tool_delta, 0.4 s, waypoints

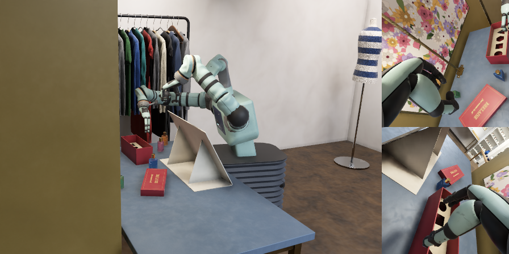R -218 562 1961, 0 100 -1, 22 -1 -97, 72, tips 13 -3 105, 18 80 107, 4 82 105. L -83 347 1623, 0 100 0, 99 0 -17, 11, tips 15 -23 90, 14 -56 92, 5 -36 62. Base. Camera 707, 1 27 96, 100 -3 0

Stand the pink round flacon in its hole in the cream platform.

R538479496501500520482t500511500i500493498m500490500 L500500500500500500501t500500500i500500500m500500500 B500500500
